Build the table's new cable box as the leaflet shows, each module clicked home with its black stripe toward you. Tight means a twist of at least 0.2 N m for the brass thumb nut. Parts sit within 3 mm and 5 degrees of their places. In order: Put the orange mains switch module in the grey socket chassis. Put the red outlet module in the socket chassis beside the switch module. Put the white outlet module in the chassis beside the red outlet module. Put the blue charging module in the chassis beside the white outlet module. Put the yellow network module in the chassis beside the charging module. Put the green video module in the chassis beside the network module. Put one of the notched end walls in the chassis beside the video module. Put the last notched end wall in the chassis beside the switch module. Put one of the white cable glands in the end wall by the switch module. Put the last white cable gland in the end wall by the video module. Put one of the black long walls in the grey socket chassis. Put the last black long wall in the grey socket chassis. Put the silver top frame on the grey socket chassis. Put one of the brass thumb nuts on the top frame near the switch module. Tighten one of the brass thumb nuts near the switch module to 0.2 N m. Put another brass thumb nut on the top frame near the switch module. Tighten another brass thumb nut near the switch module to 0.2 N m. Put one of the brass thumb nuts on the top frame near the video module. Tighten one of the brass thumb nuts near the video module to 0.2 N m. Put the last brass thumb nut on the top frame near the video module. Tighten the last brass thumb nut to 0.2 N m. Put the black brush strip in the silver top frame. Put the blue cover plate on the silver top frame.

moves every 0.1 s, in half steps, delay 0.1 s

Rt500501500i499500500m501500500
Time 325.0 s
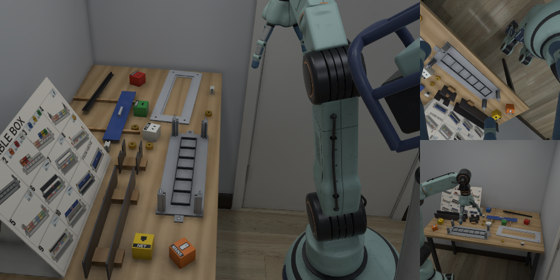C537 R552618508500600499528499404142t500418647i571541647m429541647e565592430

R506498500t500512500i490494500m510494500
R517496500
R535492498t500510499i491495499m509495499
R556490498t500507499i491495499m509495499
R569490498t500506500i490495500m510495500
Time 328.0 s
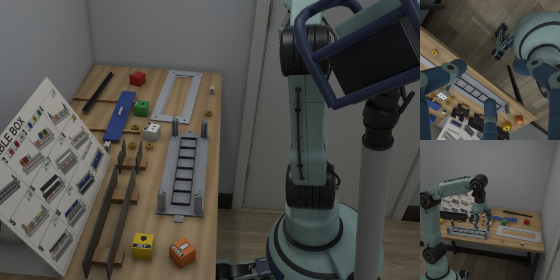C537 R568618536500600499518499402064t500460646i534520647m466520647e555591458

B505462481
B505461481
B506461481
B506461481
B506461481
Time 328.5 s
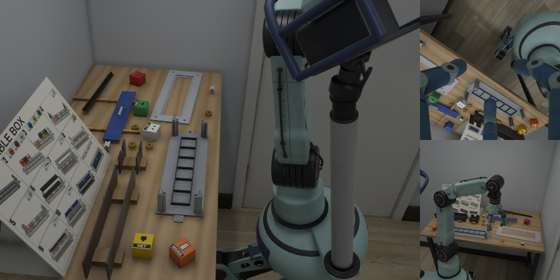C537 R567618556500600499511499401064t500460646i534520647m466520647e549591479

B505462482
B505463482
B505464482
B505466483
B505468484
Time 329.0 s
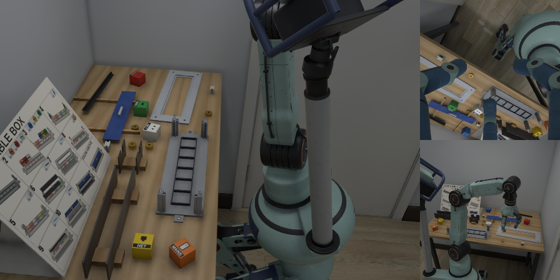C537 R568618576500600499504499400064t500460646i534520647m466520647e544591500

B505470485
B504472487
B504474488
B503477489
B503480490
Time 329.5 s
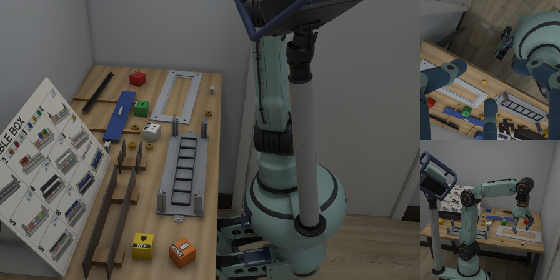C537 R570618589500600499499499400064t500460646i534520647m466520647e542591513

B503483492
B502487494
B501490495
B501494496
hold
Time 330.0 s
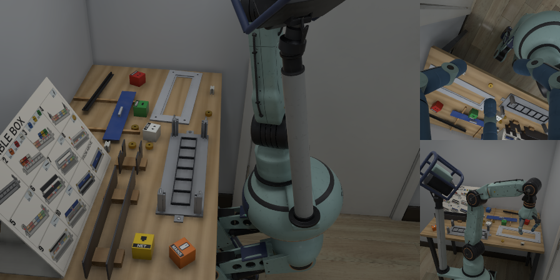C537 R571618596500600499497499400064t500460646i534520647m466520647e541591522

hold
hold
hold
hold
hold
R495504492500492500500
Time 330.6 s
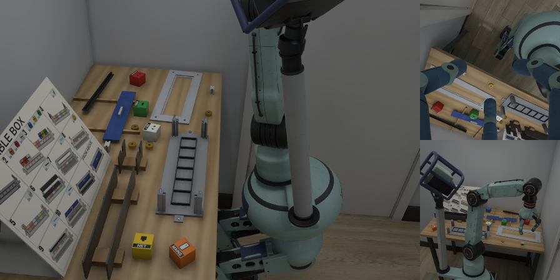C537 R571618596500600499496499400064t500460646i534520647m466520647e541591522

R486510480500484500500
R474516460500472500500
R465520446499462497500
R461524440499456497500
R457526439498452499500
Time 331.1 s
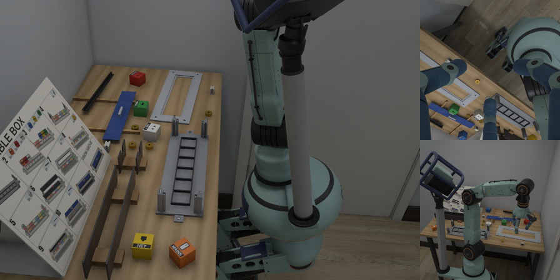C537 R563623585501600499525499403064t500460646i534520647m466520647e535593509

R453528431498446499500
R448532423498442499500
R446534417496438499500
R446534417496436500500
R452528428496446500500
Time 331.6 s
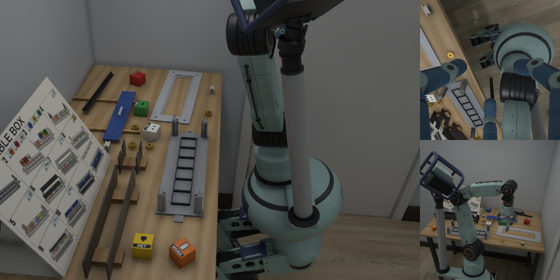C537 R551631567503600498568496427064t500460646i534520647m466520647e531598490

R474516460497470501500
R493504489
hold
hold
hold
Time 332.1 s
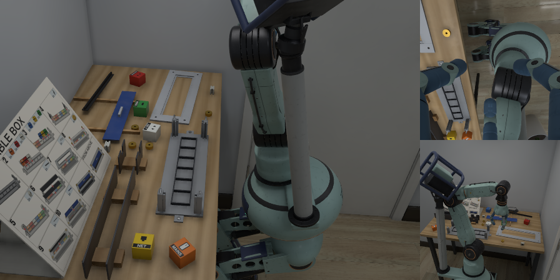C537 R546634559503600497581496442064t500460646i534520647m466520647e532602480

R500496500
R502488501e509486499
R502480501e516474497
R500482500e517476496
hold
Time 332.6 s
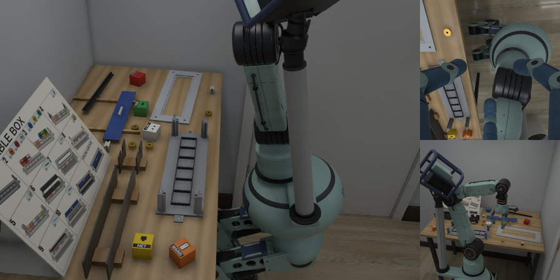C537 R546630559503600497581496441064t500460646i534520647m466520647e535597479

hold
hold
hold
R507500515
R513500533
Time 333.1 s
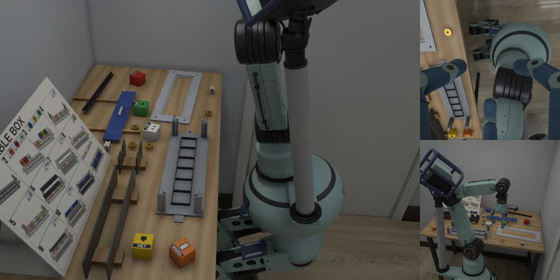C537 R546630560503600497581496441064t500460646i534520647m466520647e534597480

R515500561500496500500
R511500585500492500500
R482506598500484500500
R447514595500476500500
R410520569501470503500
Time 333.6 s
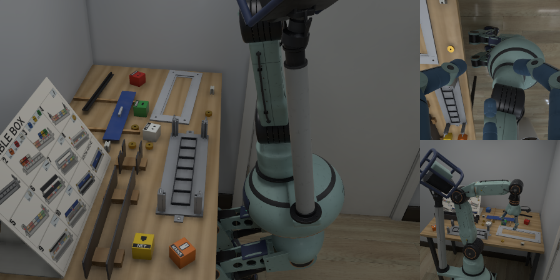C537 R543632582503600496587495451064t500460646i534520647m466520647e539590499

R388522537501468503500
R378522512501466503500
R377524498501466503500
R378526484500464504500
R382526468500462504500
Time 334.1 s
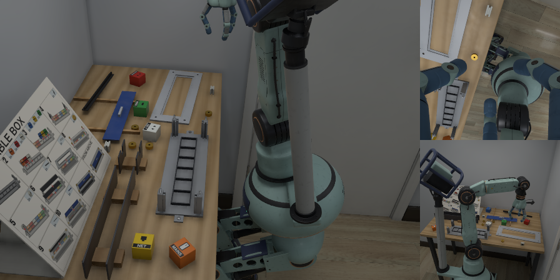C537 R515638587504600497597495477064t500460647i534520647m466520647e543588507

R390526452500458504500
R399526440499458504500
R411526426499456504500
R419526414498456506500
R430526403498456506500
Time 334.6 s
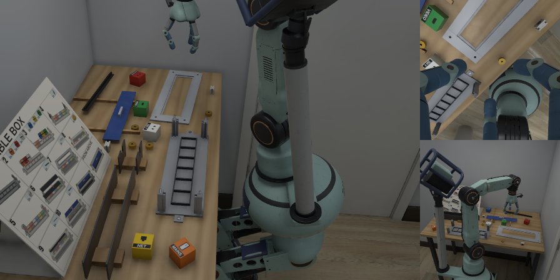C537 R485646570503600499598497521064t500460646i534520647m466520647e547587511

R439526396499456504500
R445524391499456504500
R447524392499458504500
R449524391497458501500
R450524389497456501500
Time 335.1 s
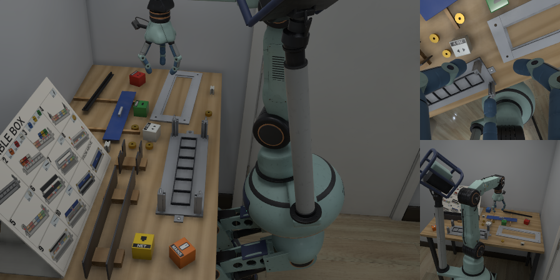C537 R471652544502600500584498554064t500460646i534520647m466520647e551586513

R456524389497456503500
R466524387497456503500
R478524383497456501500
R488524380497454501500
R500524380497456501500
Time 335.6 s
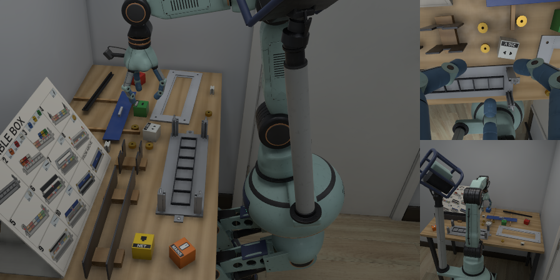C537 R461660511502600500551499586064t500460647i534520647m466520647e546587518

R513524381497456501500
R526520381497456501500
R534518382497458501500
R544520384497460501500
R550520386497462501500
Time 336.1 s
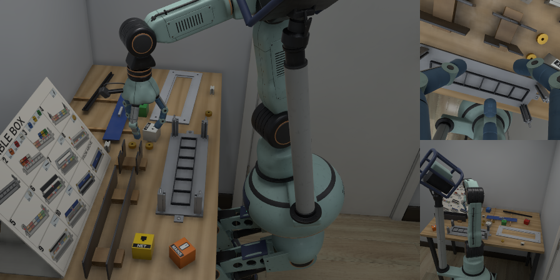C537 R466665482501600501518499598064t500460647i534520647m466520647e543587519

R553518388498462499500
R551518389498460499500
R551518387496460499500
R551518387498462499500
R551518389498462499500
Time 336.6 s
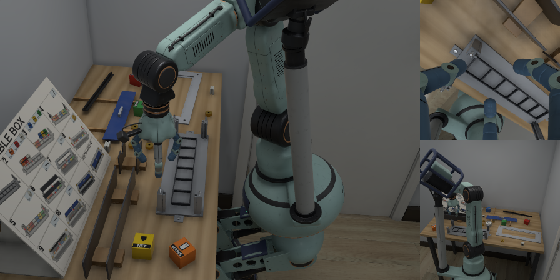C537 R481671449500600502478499598064t500460646i534520647m466520647e536589513

R551518387498460499500
R551518389498462499500
R550516391498462499500
R545516397498464499500
R540514410498470499500
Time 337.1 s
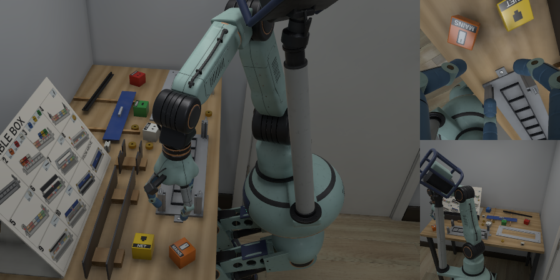C537 R492676421500600502448498585064t500460646i534520647m466520647e530592499

R529510436498478499500
R518506464498486499500
R508502484
hold
hold
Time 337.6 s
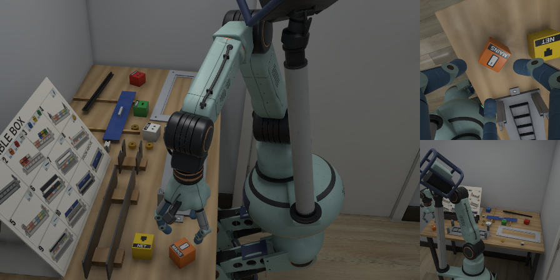C537 R498678409500600501436499577064t500460647i534520647m466520647e529596488

hold
hold
hold
Re501490498
Re502482494
R500502500e503476493
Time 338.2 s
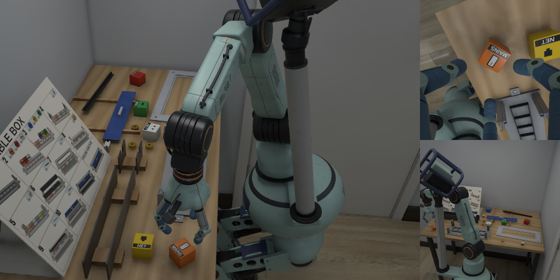C537 R498677409500600501436499577064t500460646i534520647m466520647e529594487

Re501476492
Re502472490
Re502468488
Re502466488
Re501466485
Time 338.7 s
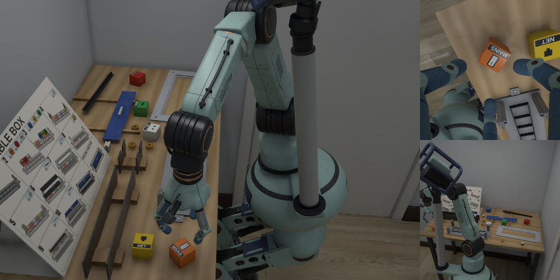C537 R498678409500600501436499577064t500460646i534520647m466520647e530586485

Re499466485
Re499466485
Re499466485
Re497468484
Re497468486
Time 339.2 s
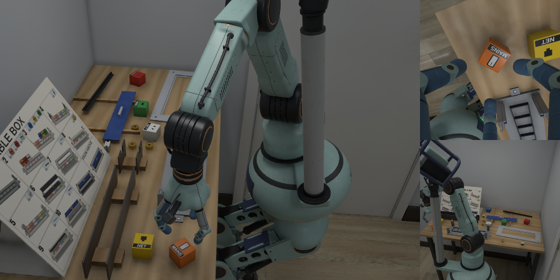C537 R498678409500600501436499577064t500460646i534520647m466520647e530579481

Re497470486
R500500500e495472485
Re495472485
Re495472485
Re496476488
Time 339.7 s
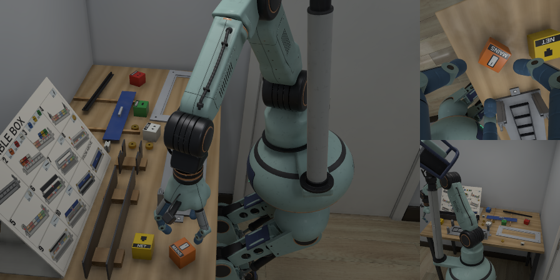C537 R498678409500600501436499577064t500460647i534520647m466520647e528569476

R500498500e497482490
Re498488495
hold
Re499494497
hold
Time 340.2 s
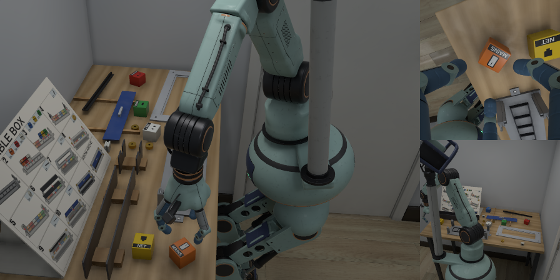C537 R498678409500600501436499577064t500460647i534520647m466520647e527566475

hold
hold
hold
R496504499
R494514498
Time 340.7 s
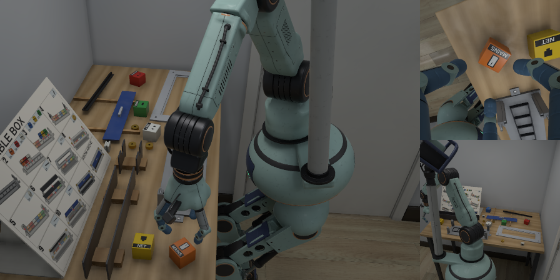C537 R498678409500600501436499577064t500460647i534520647m466520647e527566475

R494534498
R496550499
R498546499
R500532500
R501514503
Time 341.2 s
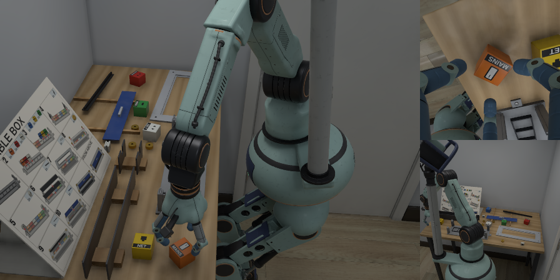C537 R497688409500600501436499577064t500460647i534520647m466520647e525570471

R501504503
R500500500
hold
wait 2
R500516500
R500532500
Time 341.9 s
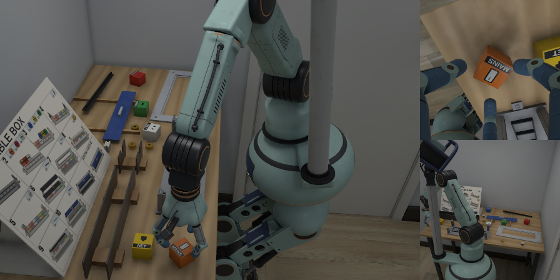C537 R497689409500600501436499577064t500460647i534520647m466520647e524570470

R498540499
R500536500
R500522500
hold
hold
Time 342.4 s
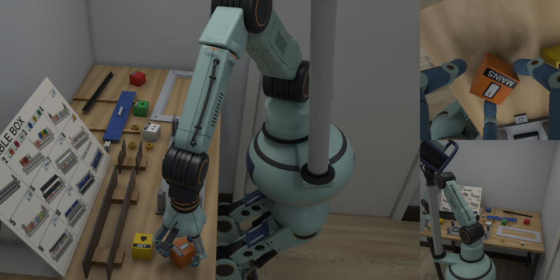C537 R497697409500600501436499577064t500460646i534520647m466520647e522574466

hold
Rt500512500i490494500m510494500
Ri489494500
Rt500512500i489493500m511493500
Rt500512500i500500499m500500499
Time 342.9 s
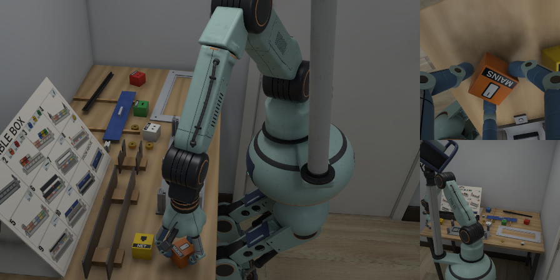C537 R497697409500600501436499577046t500472647i528515648m471515648e522574466

Rt500503499i491496497m509496497
Rt500510495i479489491m521490491
Rt500517490i469483484m531483484
Rt500519490i468484483m532484483
hold
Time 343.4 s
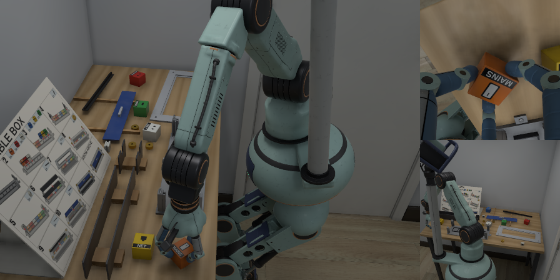C537 R497697409500600501436499577040t500476645i527513647m473514646e522574466

hold
hold
Ri468486483
hold
hold
R500492500
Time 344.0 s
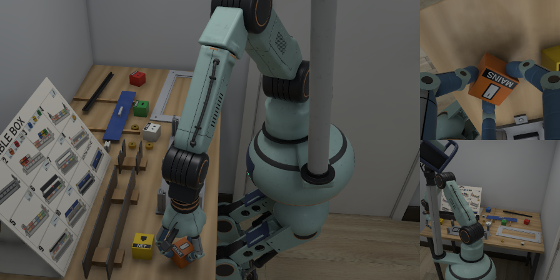C537 R497697409500600501436499577040t500477645i527514646m472514646e522574466

R500480500
R500456500500498500500
R501430503500496500500t500517492m532486483
R501424515500480500500
R498438533500456500500
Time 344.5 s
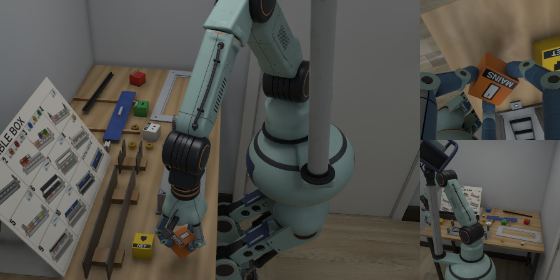C537 R497686409500600501434500575040t500477645i527514647m473514646e524570470

R496460545500436500500
R495480552502428501500
R494494555502422501500
R495500558500416500500
R494500560500414500500
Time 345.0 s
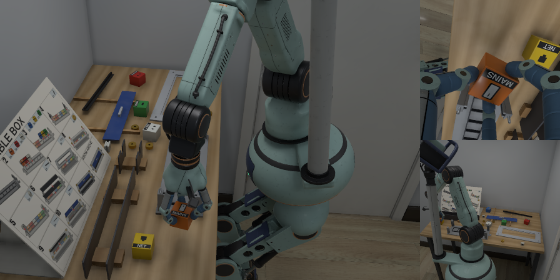C537 R496679424500600500401500512040t500477645i527514647m473514646e528561484

R494500562502414501500i467487483m533487483
R494500560502414501500
R496500561503414499500
R494500560503414499500
R494500560500414500500
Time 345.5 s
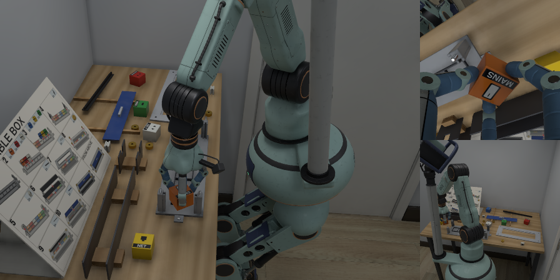C537 R495679439500600501418501443040t500477645i527514647m473514646e530557492

R495502558500416500500
R497502554502422501500
R497508548502430501500
R496514544502436501500
R495518535502450501500
